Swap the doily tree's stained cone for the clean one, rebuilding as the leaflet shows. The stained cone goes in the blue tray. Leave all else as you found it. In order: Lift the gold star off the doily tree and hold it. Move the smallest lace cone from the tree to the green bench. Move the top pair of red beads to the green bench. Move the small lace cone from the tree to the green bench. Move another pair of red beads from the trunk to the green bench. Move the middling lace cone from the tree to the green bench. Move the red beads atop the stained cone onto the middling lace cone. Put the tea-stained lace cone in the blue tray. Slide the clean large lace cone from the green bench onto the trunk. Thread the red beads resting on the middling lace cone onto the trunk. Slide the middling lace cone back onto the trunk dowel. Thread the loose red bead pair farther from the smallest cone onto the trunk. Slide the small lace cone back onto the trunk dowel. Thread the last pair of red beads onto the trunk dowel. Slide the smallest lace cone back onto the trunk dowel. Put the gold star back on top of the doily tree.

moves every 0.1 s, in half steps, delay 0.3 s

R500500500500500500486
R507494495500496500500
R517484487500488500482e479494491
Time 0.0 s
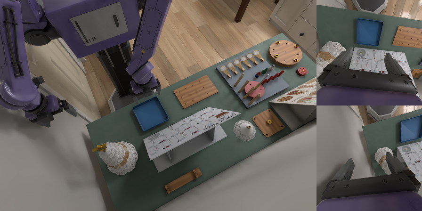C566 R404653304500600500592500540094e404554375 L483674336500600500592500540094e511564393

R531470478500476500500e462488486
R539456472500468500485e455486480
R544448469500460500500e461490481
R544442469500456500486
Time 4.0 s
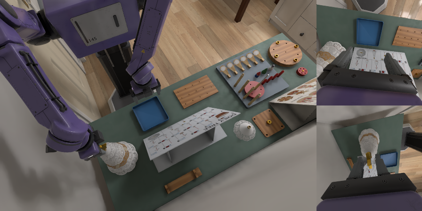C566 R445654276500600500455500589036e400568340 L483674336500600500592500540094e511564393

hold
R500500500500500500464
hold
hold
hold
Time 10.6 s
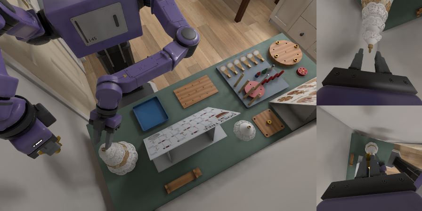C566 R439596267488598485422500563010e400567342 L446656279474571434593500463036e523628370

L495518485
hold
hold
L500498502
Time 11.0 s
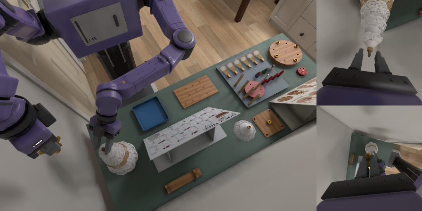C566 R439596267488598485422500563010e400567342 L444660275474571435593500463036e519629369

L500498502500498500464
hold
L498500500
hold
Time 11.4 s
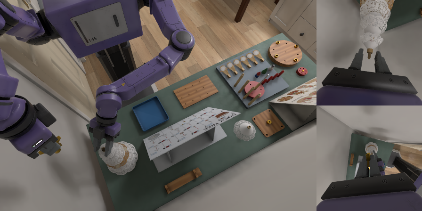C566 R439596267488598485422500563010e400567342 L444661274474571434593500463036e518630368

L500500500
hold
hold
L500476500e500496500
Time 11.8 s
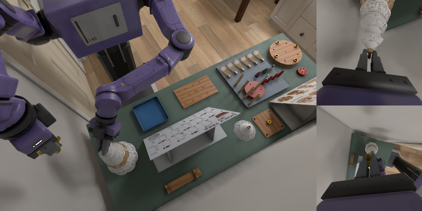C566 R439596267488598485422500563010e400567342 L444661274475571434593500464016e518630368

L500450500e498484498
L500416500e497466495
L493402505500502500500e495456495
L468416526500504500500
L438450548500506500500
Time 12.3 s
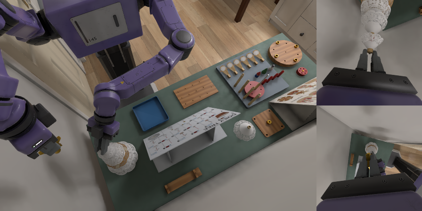C566 R439596267488598485422500563010e400567342 L444656274474571434593500464016e518629368

L419508564500506500500e487494495
L416554566500506500500e483522494
L424590559500508500500e484544497
L436608550500510500500e484554499
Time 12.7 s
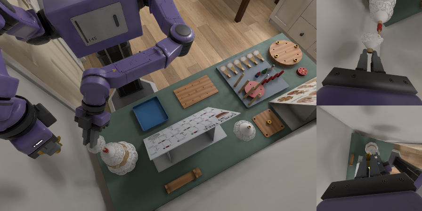C566 R439596267487598485422500563010e400566342 L438644279473571435592500462016e517621367

L448618540500510500500e485556501
L457624536500510500500e487562505
L465628531500508500500e486562507
L470630526500508500500e485566511
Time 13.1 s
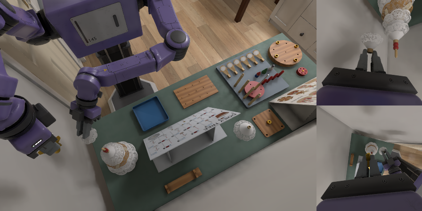C566 R439596267488598485422500563010e400567342 L425659289470571436590500457016e514627366

L475632519500508500500e485564513
L480632516500510500500e483562515
L485634513500510500500e482560517
L489636512500510500500e479560520
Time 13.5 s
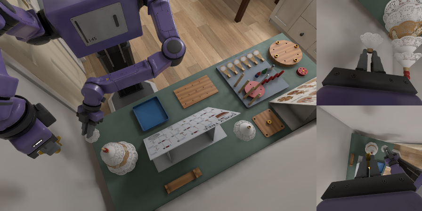C566 R439596267488598485422500563010e400567342 L418682294467571438588500453016e511638367

L492634509500508500500e473556519
L494630507500506502500e471554520
L497616503500504502500e470546518
L500598502500504500500e472540516
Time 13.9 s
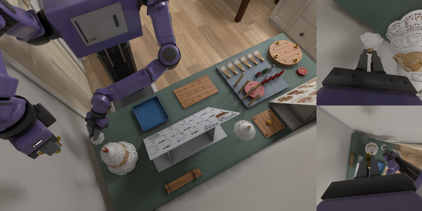C566 R439596267488598485422500563010e400567342 L415706296463571440585500448016e507649370

L502570500
L502548498
L502524498
hold
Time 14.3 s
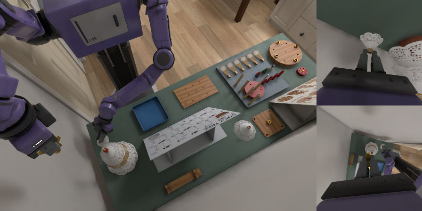C566 R439596267488598485422500563010e400567342 L414726297461571441584500445016e502657373

hold
hold
hold
L500500500500500500521
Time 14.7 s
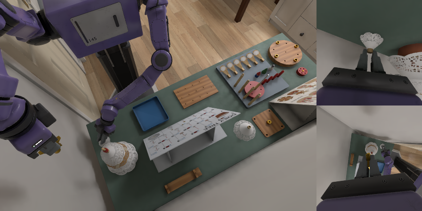C566 R439596267488598485422500563010e400567342 L415730297461571441583500445016e500660374

hold
hold
hold
L502498502
L510484512
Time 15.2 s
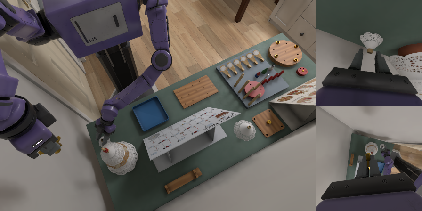C566 R439596267488598485422500563010e400567342 L415730297461571441583500445037e500660374

L519466525
L531440529500498500500
L542418525500496500500
L547398510500492500500
L552386497500492500500e564452499
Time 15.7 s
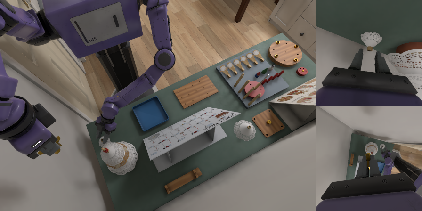C566 R439596267488598485422500563010e400567342 L417727300461571441583500445037e503659375

L550380484500490500500
L552380477500490500500
L551380472500488500500
L553380471500488500500e534438493
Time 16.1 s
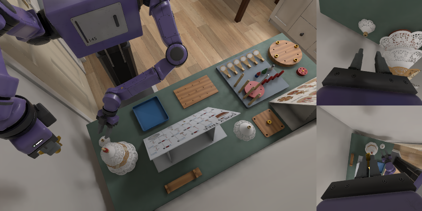C566 R439596267488598485422500563010e400567342 L425709301464571439586500449037e515653375

L552378468500488500500e531440497
L551380464500490500500e527440498
L550382458500490500500e521436496
L549386453500490500500e513436495
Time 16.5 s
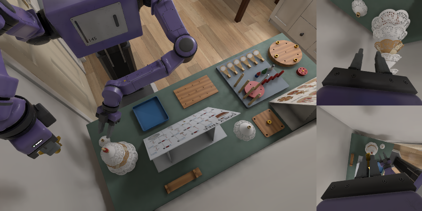C566 R439596267488598485422500563010e400567342 L434688297468571437589500455037e523642374

L545402444500490500500e498448489
L536422438500492500500e488462487
L516464444
L501498455500498500500
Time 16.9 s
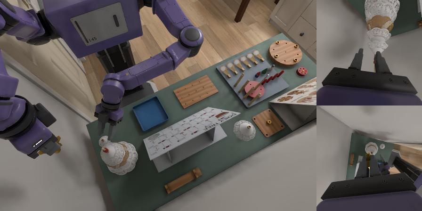C566 R439596267488598485422500563010e400567342 L443667289472570435592500461037e527631373

L495514474
L497510487
hold
hold
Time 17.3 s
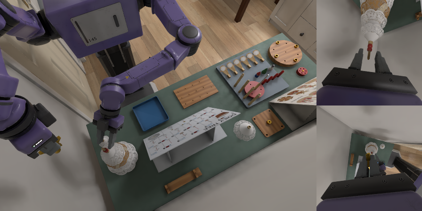C566 R439596267488598485422500563010e400567342 L446662280474571434593500463037e525627371

hold
L494512489
L491526476
L488532471
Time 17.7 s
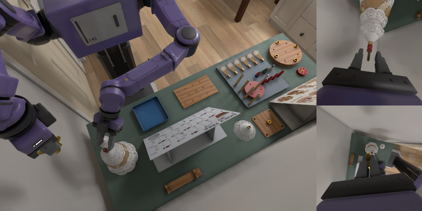C566 R439596267488598485422500563010e400567342 L446662279474571434593500463037e523627371

L489526475
L493514486
L497506495
hold
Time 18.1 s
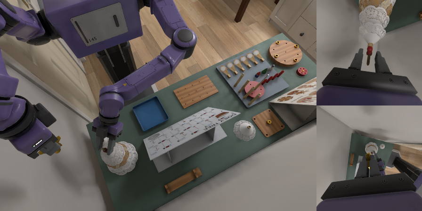C566 R439596267488598485422500563010e400567342 L445666275474571434593500463037e520628369

hold
L500500500500498500464
hold
hold
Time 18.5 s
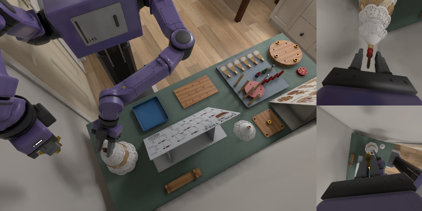C566 R439596267488598485422500563010e400567342 L444668274474571434593500463037e519629368

hold
hold
hold
hold
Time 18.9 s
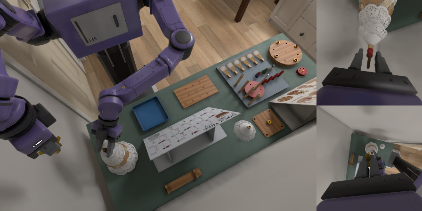C566 R439596267488598485422500563010e400567342 L444668274474571434593500464037e519629368

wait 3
L500478500e500496500
L500452500e500482498
L500420500e499466496
L499408506e501456496
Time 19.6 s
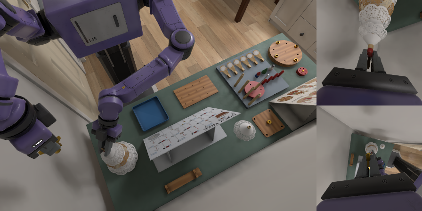C566 R439596267488598485422500563010e400567342 L444668274474571434593500464017e519629368

L492430527500498500500e510462502
L485472552500496500500e519480508
L479530569500492498500e520508511
L478572573500490498500e516528510
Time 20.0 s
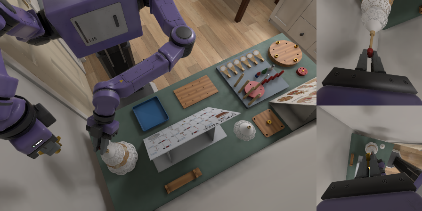C566 R439596267488598485422500563010e400567342 L444654274474571434593500464017e519624368

L479602569500488500500e510544508
L483614562500486500500e505548507
L484618556502486500500e495556505
L485620550502486500500e490560506
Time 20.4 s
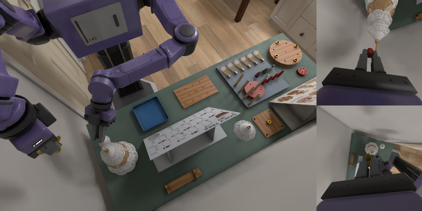C566 R439596268488598485422500563010e400567342 L440660286478571433595499469017e522624369

L486622546500486500500e486564507
L489622543500486500500e482564508
L490624537500486500500e477568511
L493626531500488500500e473568513
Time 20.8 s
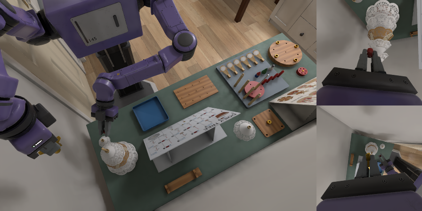C566 R439596267488598485422500563010e400567342 L438681295484571431597500477017e522633371

L492628527500488500500e468570516
L495628522500488500500
L497628516500488500500
L497624512500490500500
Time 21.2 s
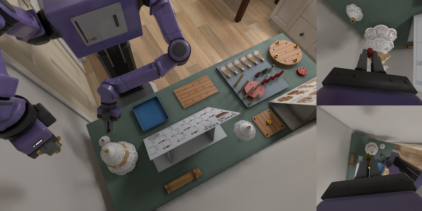C566 R439596267488598485422500563010e400567342 L436703302490571430599500485017e518645372

L498610508500492500500
L501592504500494500500
L502566502
L502544502e483522511
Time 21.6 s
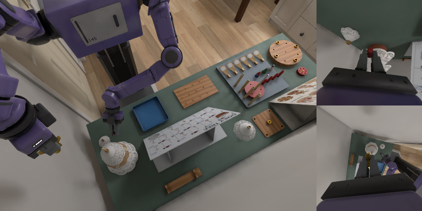C566 R439596267488598485422500563010e400567342 L435725304495571430600500492017e511656375

L502522500
L500510500
hold
hold
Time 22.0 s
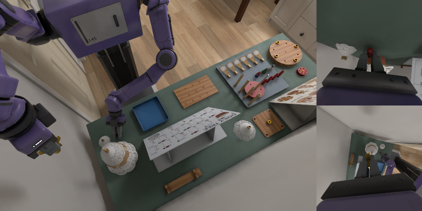C566 R439596267488598485422500563010e400567342 L435737305496571429600500494017e506661377

hold
L500502500500500500519
hold
hold
hold
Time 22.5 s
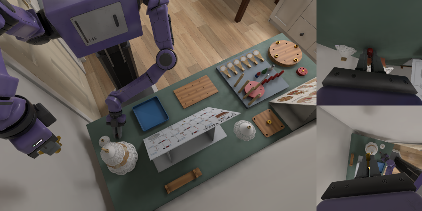C566 R439596267488598485422500563010e400567342 L435737305496571429600500494017e505662377

L500490508
L501474525
L505448534500502500500
L510422531500504500500
L515398514500508500500
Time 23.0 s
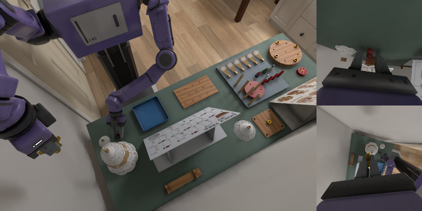C566 R439596267488598485422500563010e400567342 L435737305496571429600500494036e505662377

L520382494500512500500e559444490
L524372476500514500500e556434488
L524370466500516500500e552428489
L523370460500516500500e544422487
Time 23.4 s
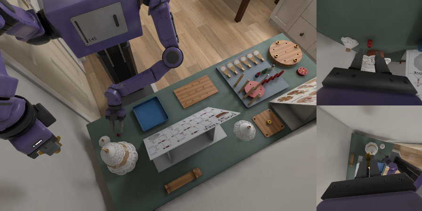C566 R439596267488598485422500563010e400567342 L437726310494571429600500492036e513658377

L522372456500516500500e537422490
L521374451500516500500e531420490
L522374447500516498500e526422493
L521376443500518500500e518426494
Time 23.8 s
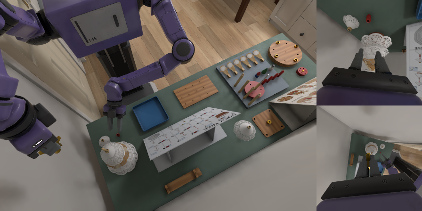C566 R439596267488598485422500563010e400567342 L441703305487571430598500483036e523646375

L521378439500516500500e515430497
L518390434500514500500e500442492
L514408427500512500500e486454487
L503444429500510500500e473478482
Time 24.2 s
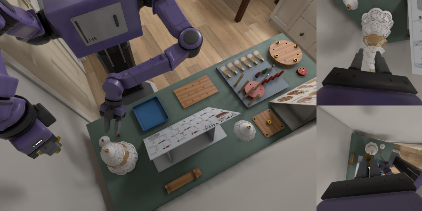C566 R439596267488598485422500563010e400567342 L444681296481571432596500473036e528632374

L495484440
L492510459500504500500
L494514480
hold
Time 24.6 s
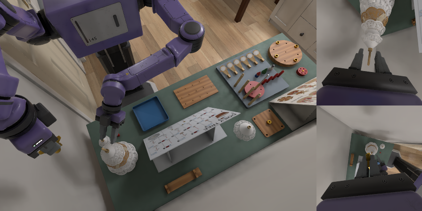C566 R439596268488598485422500563010e400567342 L447664284475571434594500465036e527623372

hold
R500498502
hold
L497508493
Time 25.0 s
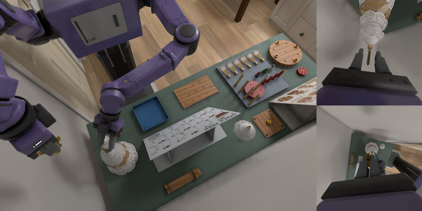C566 R439596267488598485422500563010e400566342 L446665279474571435593500463036e523624370

L494520482
L489528473
L489528473
L492520480
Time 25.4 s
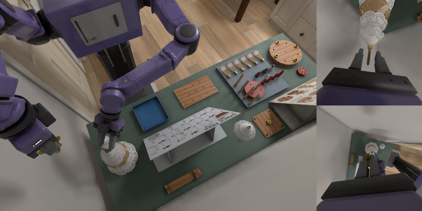C566 R439596267488598485422500563010e399566342 L446665279474571434593500463036e523624370

hold
hold
hold
L500500502500500500464
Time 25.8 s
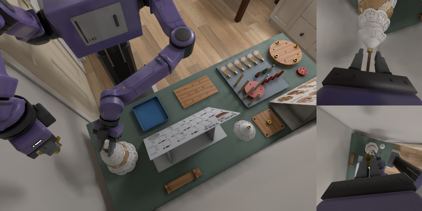C566 R439596267488598485422500563010e399566342 L444670274474571434593500463036e519626368

hold
hold
hold
L500498500
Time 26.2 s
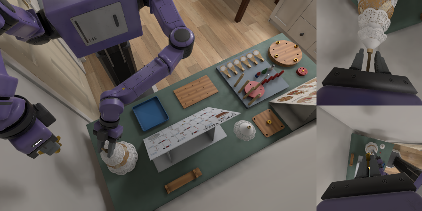C566 R439596267488598485422500563010e399566342 L444671274474571434593500463019e518627368

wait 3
L500480500
L500456500e500484498
L500424500e502468498
L500402500e500460498
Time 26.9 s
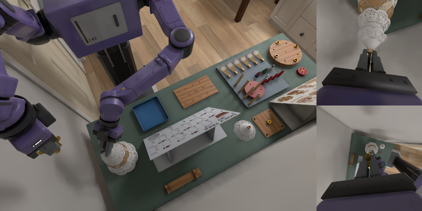C566 R439596267488598485422500563010e399566342 L444671274474571434593500463016e518626368

L500386500e498448500
Re501496504 L495380505e496444499
L478394526500508500500e498448502
L458418552500516500500e505462505
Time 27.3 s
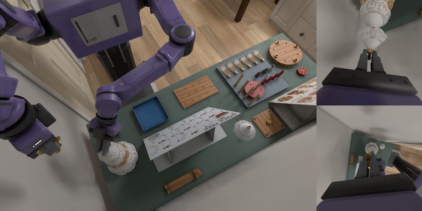C566 R439596267488598485422500563010e400567342 L444660274474571434593500463016e519622368

L438462581500524500500e511482506
L426498595500528500500e515500507
L424534598500530500500e515520505
L424556594500532500500e512532503
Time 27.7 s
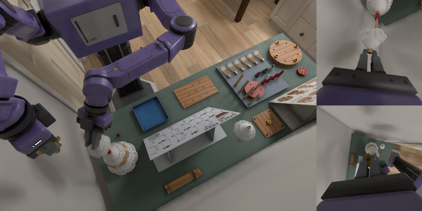C566 R439596267488598485422500563010e400567342 L441641278472571435592500460016e519613368

L430574587502534500500e510542502
L435586582502534500500e506548499
L443596574502536500500e505558503
Re500494502 L449602567500536500500e502564502
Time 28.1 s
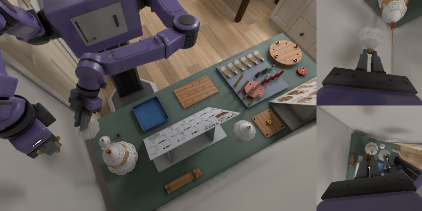C566 R439596268488598485422500563010e400567342 L428643294461571441583499444016e521615369

L457610558500536500500e501572506
L460616553500536500500e496572507
L466618546500536500500e494570509
L471620539500534502500e490566510
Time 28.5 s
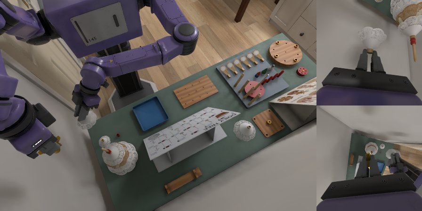C566 R439596267488598485422500563010e400566342 L417659308449571451569500428016e521624369

L477624532500534502500e487566512
L480624526500532500500e483564513
L485626523500532500500e475562511
L488626520500530500500e472562514
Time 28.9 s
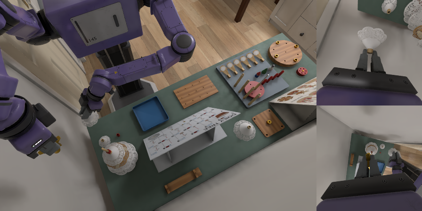C566 R439596267488598485422500563010e400567342 L411680316440571463552499415016e520636371

L493624513500528500500e470562516
L496620509500526500500e463564519
L499606506500520500500e463558519
L499588504500514500500e468548518
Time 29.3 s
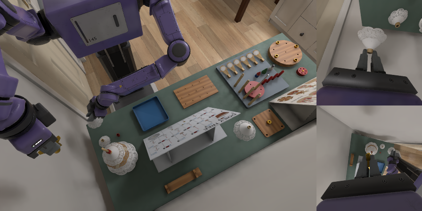C566 R439596267488598485422500563010e400567342 L407703320434571476534500406016e516648373

L500564502
L500544500
L500522500
hold
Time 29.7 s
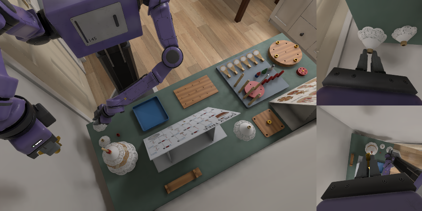C566 R439596267488598485422500563010e400566342 L407722322431570485521501402016e510658376

L502502500
hold
hold
L502502500500500500521
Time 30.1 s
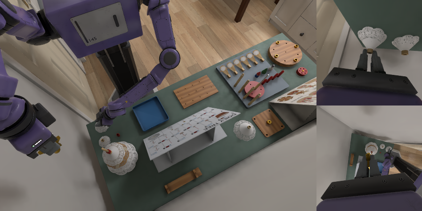C566 R439596267488598485422500563010e400567342 L407728322431571486520500402016e508661377

hold
L500500500
hold
L502496500
L514484503
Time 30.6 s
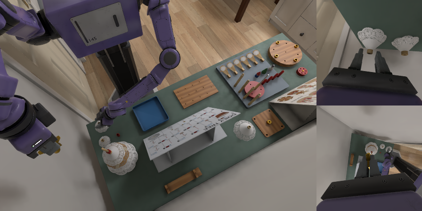C566 R439596267488598485422500563010e400567342 L407728322431571486520500402037e508661377

L530468504500498500500
L547446498500492500500e559468502
L557430490500482500500e569458505
L563414475500472500500e569448503
